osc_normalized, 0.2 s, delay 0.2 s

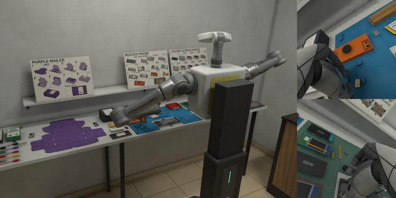R 457 -458 155, 0 0 -100, 97 -24 0, 10, tips 17 32 122, 18 69 124, 7 47 80, -10 44 71. L 478 273 52, -1 -1 -100, -97 -24 1, 5, tips 17 -35 123, 18 -66 124, 7 -47 80, -11 -44 71. Base. Camera -1085 1025 896, 83 -43 -35, -45 -89 2

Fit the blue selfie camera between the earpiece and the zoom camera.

[0.000, 0.000, 0.000, 0.000, 0.000, 0.000, 0.81, 0.000, 0.000, 0.000, 0.000, 0.000, 0.000, 0.000, 0.000, 0.000, 0.000, 0.000, 0.000, -0.005, 0.038, 0.018, 0.001, 0.006, -0.300, 0.91, 0.000, 0.000, 0.000, 0.000, 0.000, 0.000, 0.000, 0.000, 0.000, 0.000, 0.000, 0.000, 0.000, 0.000, 0.000]
